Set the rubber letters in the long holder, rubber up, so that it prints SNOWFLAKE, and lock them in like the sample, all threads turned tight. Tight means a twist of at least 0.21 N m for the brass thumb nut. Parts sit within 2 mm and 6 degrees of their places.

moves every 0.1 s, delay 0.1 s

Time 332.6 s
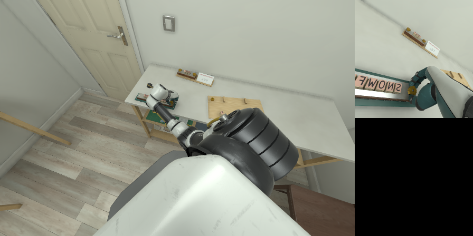C559 R493667382500600500562500579018t510530624i525561625m507565625r490543556l478542551e520625293 E457558

hold
R501498499500505500500t512522493i497490497
R501498499500514500500
R501498499500517500500
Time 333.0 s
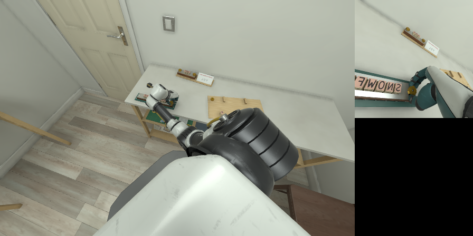C559 R493667382500600500563500577018t510530624i525561625m506565625r490543556l478542551e519625294 E457558

R501498498500512500500
R501498498t513522493m499489496
hold
Rt513521493
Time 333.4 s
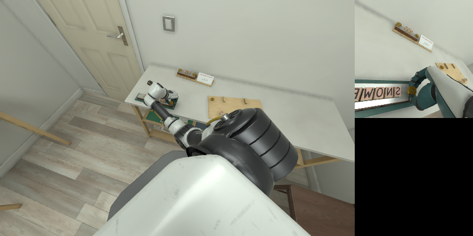C559 R493667382500600500574500567019t511529624i525562625m506565625r490543556l478542551e516623295 E457558

Rt510516496i498492498m500492497
Rt503505499i499497499m500497499
Rt499499500i500501500m500501500
R500497499t500497500i500503500m500503500
R500495499t501496500i500505500m500505500
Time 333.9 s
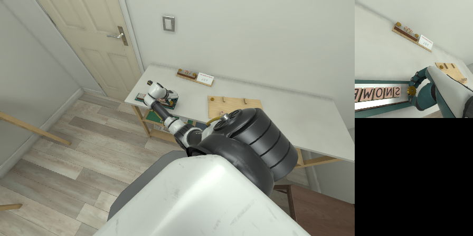C559 R493667382500600500575500566023t510527624i525564626m506567625r490543556l478542551e516623296 E457558

R500486499t503495500i499507500m500506500r500498503l501498502
R500477499t503497500m500502500r500499503l500499503
R499470499t503499500i499503500r500498507l500498506
R499469499r500500504
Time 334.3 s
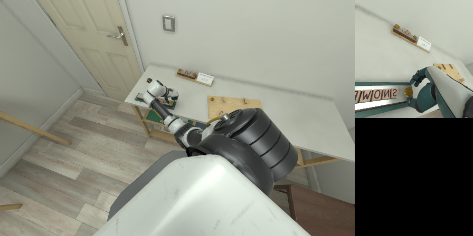C559 R493661382500600500575500566033t513523624i524570626m506571625r490542559l478540553e515623296 E457558

R499474499r500500504l500500502
R500481499r500500502l501500502
R500490499r500500502
R500495499t501500500l501499502
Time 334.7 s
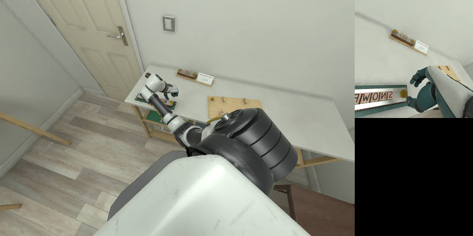C559 R493653382500600500575500566032t514523624i524571625m506570625r490541564l479539558e515622298 E457558

Rr500499501
Rr500499501l500500501
hold
B502501499
B507505498
B514510496
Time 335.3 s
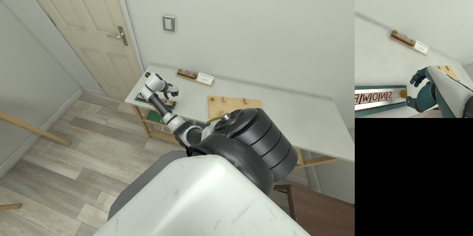C559 R493653382500600500575500566032t515523624i524571625m506570625r490540566l479539560e515622298 E457558

B522515494
B530520491
B537524489
B542528488
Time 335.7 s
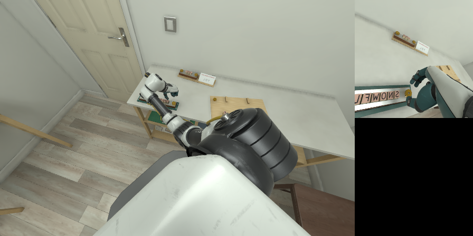C559 R492652382500600500575500566032t515523624i524571625m506570625r490540566l479539560e513622298 E457558

B545530487
B548532486
B550532485
B550533485
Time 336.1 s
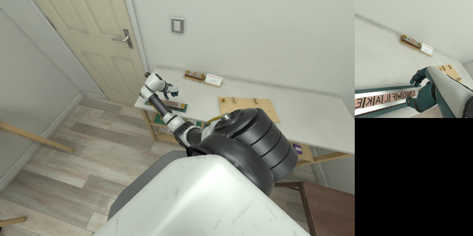C559 R493653382500600500575500566032t515523624i524571625m506570625r490540566l479539560e515622298 E457558

B548532486
B545530487
B541527488
B536524490
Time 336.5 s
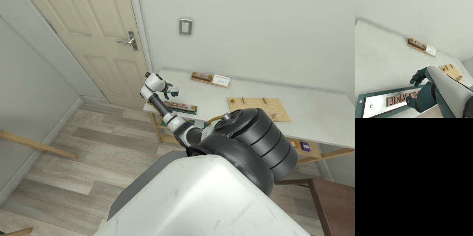C559 R493653382500600500575500566032t515523624i524571625m506570625r490540566l479539560e514622298 E457558

B530520491
B523515493
B516510496
hold
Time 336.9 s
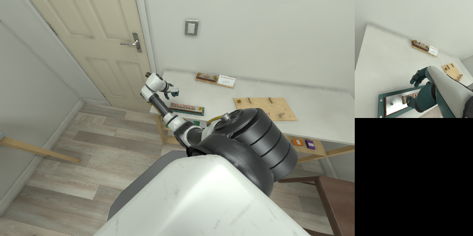C559 R494653382500600500575500566032t515523624i524571625m506570625r490540566l479539560e517622298 E457558

hold
hold
hold
hold
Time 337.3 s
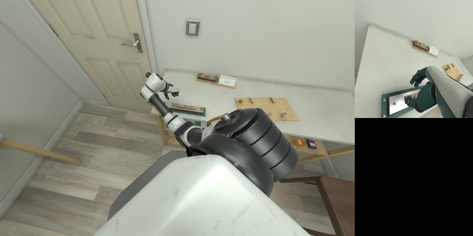C559 R493653382500600500575500566032t515523624i524571625m506570625r490540566l479539560e515622298 E457558

hold
hold
hold
hold
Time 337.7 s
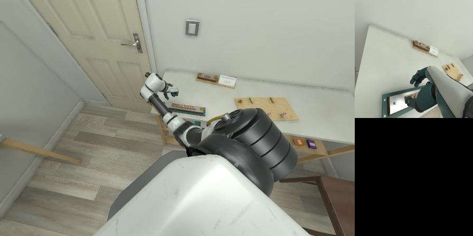C559 R493653382500600500575500566032t515523624i524571625m506570625r490540566l479539560e515622298 E457558

R515499500t500498500i500502500m500502500
R531499501500501500500
R552499504500503500500
R565499507500506500500
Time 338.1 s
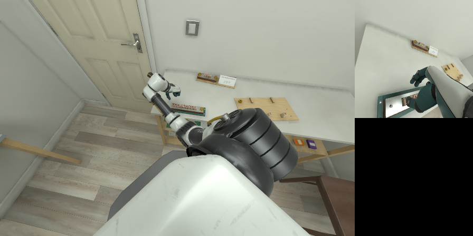C559 R498653383500600500575500566035t515522624i524572625m506572625r490540566l479539560e520623298 E457558

R573498509500508500500
R575497510500510500500
R574496510500511500500
R573496510500512500500
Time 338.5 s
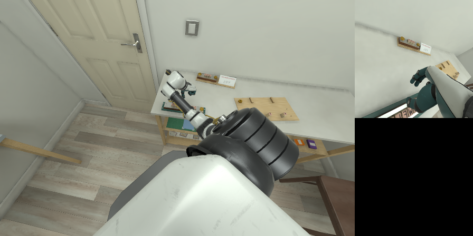C559 R524653386499600500581501558036t515521624i524572625m506572625r490540566l479539560e544621303 E457558

R573495509500513500500
R573495508500514499500
R575496506500515499500
R574497504500515500500
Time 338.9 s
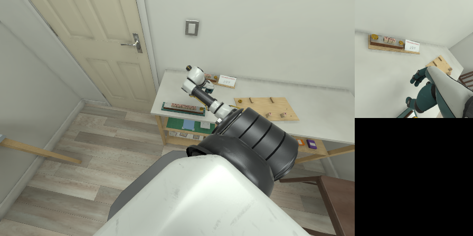C559 R556652391500600500591500542036t515521624i524573625m506572625r490540566l479539560e575604309 E457558

R574497502500515500500
R575497500500516500500
R575499497500516500500
R574500496500515500500
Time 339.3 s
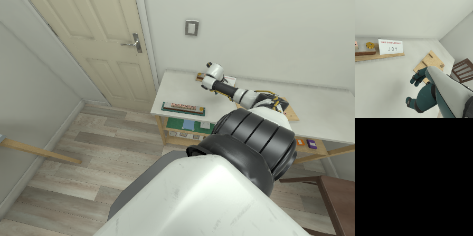C559 R581652392499600500597501525036t515521624i524573625m506572625r490540566l479539560e589587312 E457558

R570503494500514499500
R566505492500514499500
R556510491500512499500
R544513492500509500500
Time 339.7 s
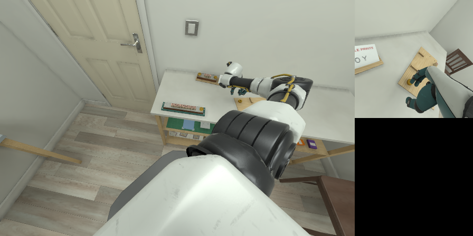C559 R609654391500600500600500505036t515521624i524573625m506572625r490540566l479539560e594573314 E457558

R526516492500505500500
R511514494500502499500
R501508496
R498502498
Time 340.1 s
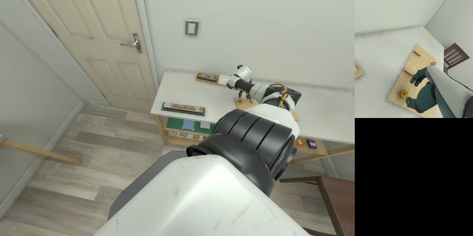C559 R622661389499600500600501496036t515521624i524573625m506572625r490540566l479539560e590584312 E457558

hold
hold
hold
hold
hold
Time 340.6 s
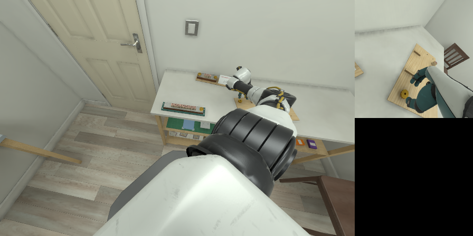C559 R622662389500600500600500496036t515521624i524573625m506572625r490540566l479539560e589585312 E457558

R497497497
hold
hold
hold
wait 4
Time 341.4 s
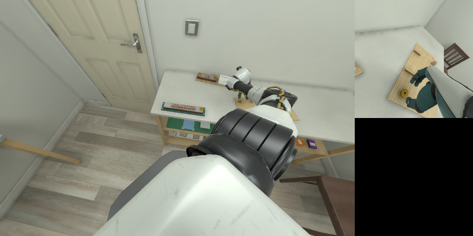C559 R622662389500600500600500496036t515521624i524573625m506572625r490540566l479539560e590584312 E457558

hold
R499509499500501500500
R499520500
R497527499
R497521499
